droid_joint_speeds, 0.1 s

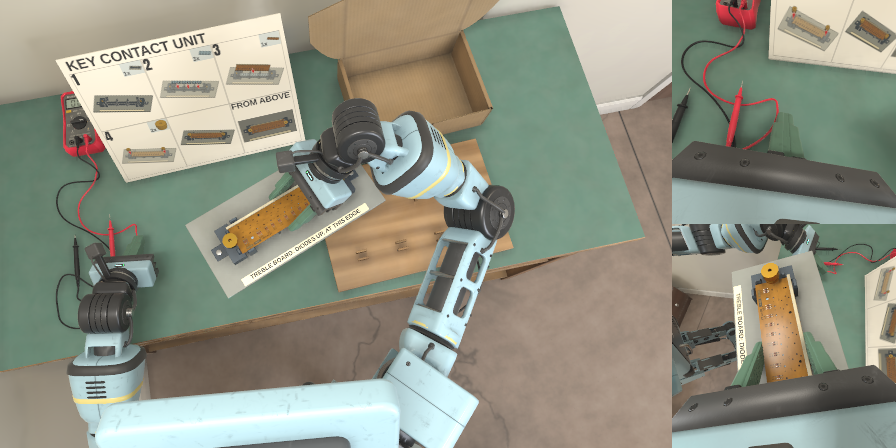R joints 124 84 -48 106 -52 95 -32, 422 -379 255, 26 60 -76, 93 -38 2, 53. L joints 106 -10 -55 58 -132 60 4, 686 -179 50, 47 -58 -66, -78 -62 -1, 0. Torso joints 281. Base. Camera 230 -237 1049, 13 -21 -97, -82 -57 1

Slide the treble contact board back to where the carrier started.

[0.00, 0.00, 0.00, 0.00, 0.00, 0.00, 0.00, 0.61, 0.00, 0.00, 0.00, 0.00, 0.00, 0.00, 0.00, 1.00, 0.000, 0.000, 0.000, 0.00]
